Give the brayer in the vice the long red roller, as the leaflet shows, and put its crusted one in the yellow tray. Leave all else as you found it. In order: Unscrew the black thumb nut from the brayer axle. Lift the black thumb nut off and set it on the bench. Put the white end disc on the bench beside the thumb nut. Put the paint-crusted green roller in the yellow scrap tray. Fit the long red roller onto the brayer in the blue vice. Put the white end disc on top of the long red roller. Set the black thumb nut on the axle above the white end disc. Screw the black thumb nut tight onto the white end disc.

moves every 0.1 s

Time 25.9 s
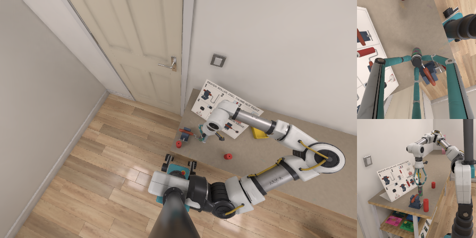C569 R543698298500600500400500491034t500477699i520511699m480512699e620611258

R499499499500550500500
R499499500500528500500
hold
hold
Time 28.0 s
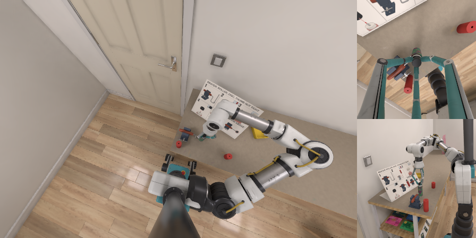C569 R543699298499600500508500400022t500483699i515510699m485508699e623620261

R499499499500427500500
R499499500500428500500e503513502
R499499500501428500500
R498498500501428500500
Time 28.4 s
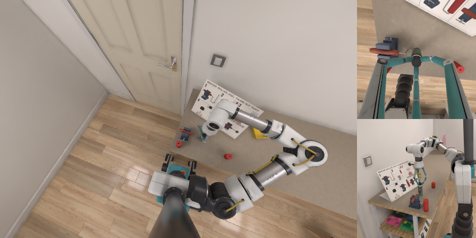C569 R543699298500600500579500439022t500483699i515509699m485508699e624624263

R499498500500428500500
R499498500500428500500e504514502
R498499500500428500500
R498499500500427500500e503511501
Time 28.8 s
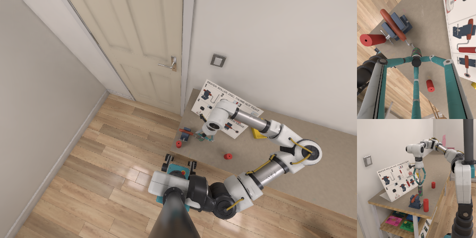C569 R543698298500600500600500506022t500482699i515509698m485508699e624629264

R498498500500427500500
R499498500500427500500
R498498500500428500500e503512501
R498499499500428500500
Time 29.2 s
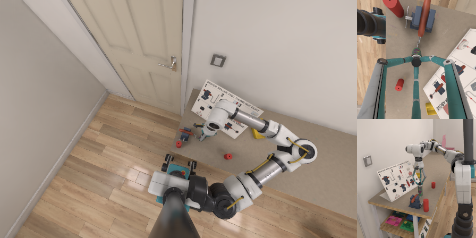C569 R543698298500600500562500578022t500482699i515509698m485508699e624632266

R498498499500428500500
R498499499500428500500e502512501
R499498500500428500500t500512496i487489495m518494494
R498498499500428500500e502509500
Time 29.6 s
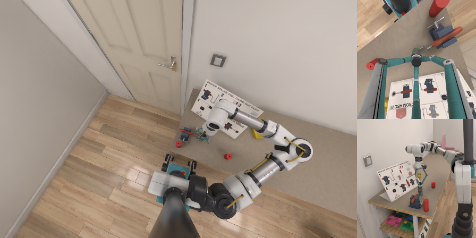C569 R543698298500600500475500597022t500482699i515509699m485508699e624636267

R498498499500431500500
R498499499500450500500
Rm516492494
hold
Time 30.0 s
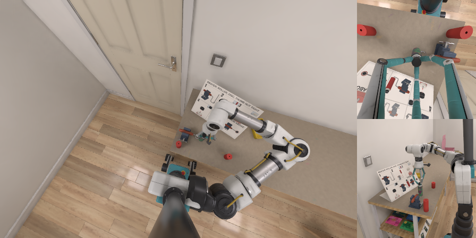C569 R543698298500600500423500564022t500483699i516509699m486509699e624638268

hold
R498498499500499500500
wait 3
Rt500506498i493495497m508496497
Rt500501500i500500501m501500500
Rt500499500i501500500m499501500
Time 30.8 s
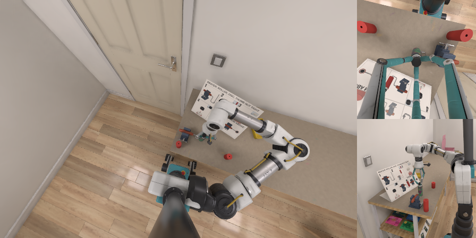C569 R542698298500600500422500562024t500482699i516509699m484509699e624638268

Rt500499500i502501500m499501500
Rt500498500m499501500
Rt500498500i502501500m499501500
hold
Rt500499500m498501500
R499499500500513500500t500499500i501501500m498501500
R499499500500535500500t500499500i501501500m498501500
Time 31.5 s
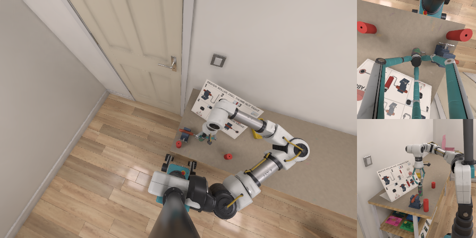C569 R542698298500600500422500563031t500478699i519511699m481511699e624638268

R499499499500555500500t500499500e503493493
R499499499500567500500
R499499499500571499500
R499499500500572500500e501489493
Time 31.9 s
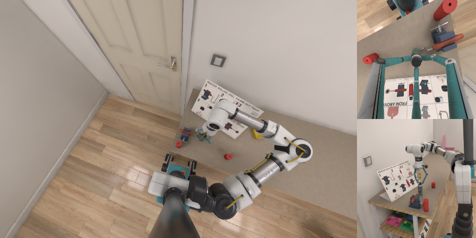C569 R543698298500600500481500598033t500477699i520512699m480511699e624636267

R499499500500573500500
R499499499500573500500
R499499499500573500500e502489492
R499499499500573500500
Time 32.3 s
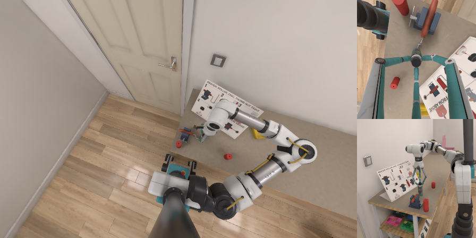C569 R543698298500600500552500586033t500477699i520512699m480511699e624632265

R499499499500573500500
R498499499500573500500
R498499499500573499500
R498499499500573499500e500488494
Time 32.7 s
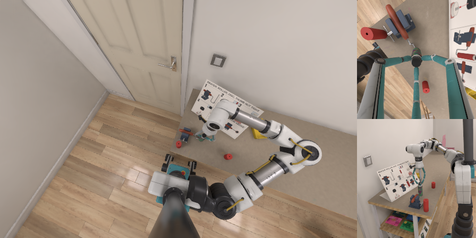C569 R543698298500600500600500509033t500477699i520512699m480511699e624628264

R498499499500573500500
R499499499500573500500e500486491
R499499499500573500500
R499499500500573499500
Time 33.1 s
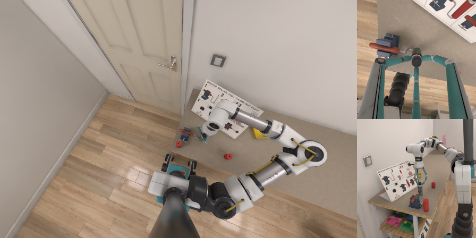C569 R543698298499600500573500432033t500477699i520512699m480511699e623624262

R499499499500573499500e499487493
R499499500500573500500
R499499499500573500500
R498499499500574500500e499487492
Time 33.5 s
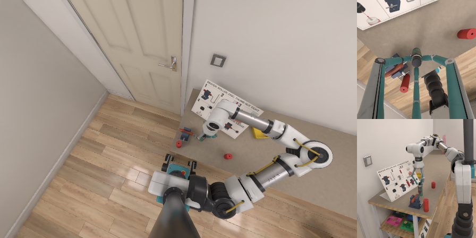C569 R543698298500600500498500400033t500477699i520512699m480511699e623620261

R499499499500574499500
R498498500500573499500
R498498499500573500500e497486492
R499499499500573500500
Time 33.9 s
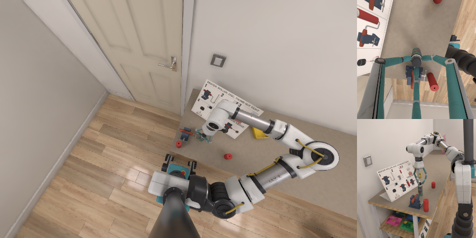C569 R543698298500600500424500435033t500477699i520512699m480511699e621614259

R499499499500573500500
R499499499500573500500e496486492
R498499500500561500500
R499499499500538500500
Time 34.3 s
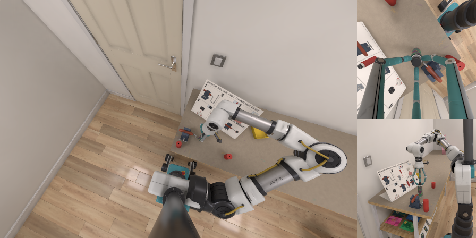C569 R543698298500600500400500510033t500477699i520512699m480511699e619609257

R499499500500518500500
hold
hold
hold
